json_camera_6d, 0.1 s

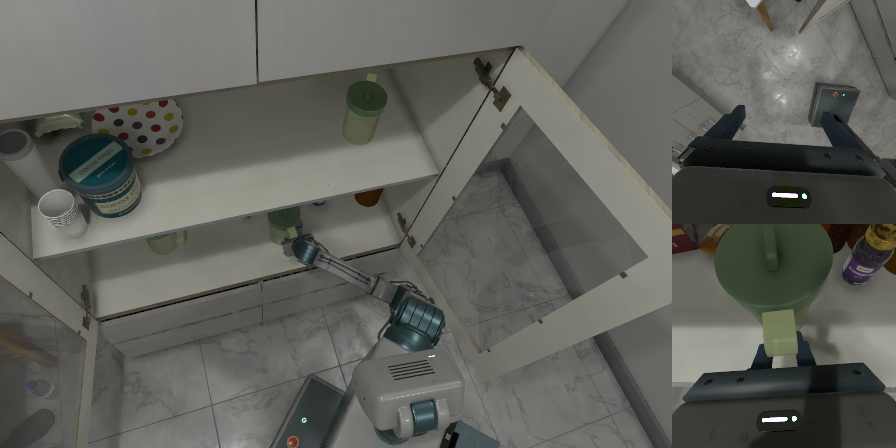R -164 56 1754, -34 -18 92, 92 -28 29, 28. L -516 694 699, -13 46 88, 45 -76 47, 110. Camera 2278, 13 -47 -88
{"right": {"position": [-0.164, 0.056, 1.754], "rotation": [-0.208, -0.942, -0.264, 0.916, -0.283, 0.286], "gripper": 0.028}, "left": {"position": [-0.516, 0.694, 0.699], "rotation": [-0.883, -0.455, 0.113, 0.451, -0.759, 0.469], "gripper": 0.110}}

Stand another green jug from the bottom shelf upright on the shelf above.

{"right": {"position": [-0.164, 0.055, 1.751], "rotation": [-0.209, -0.942, -0.264, 0.916, -0.283, 0.284], "gripper": 0.000}, "left": {"position": [-0.516, 0.694, 0.699], "rotation": [-0.883, -0.456, 0.112, 0.451, -0.759, 0.469], "gripper": 0.110}}
